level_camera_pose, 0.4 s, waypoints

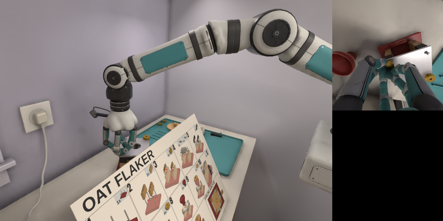R -134 353 535, 0 100 0, 94 0 34, 13, tips 0 -16 146, 9 16 137, -9 11 138, -13 -4 139, -9 -13 143. Base. Camera 1259, 1 36 93, 100 -4 0
R466588384500600500594500534013t500500500i500500500m500500500r500500500l500500500 B500500500

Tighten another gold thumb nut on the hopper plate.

R466589385500600500599500513000t500521487i481489490m504481491r519495490l519519483
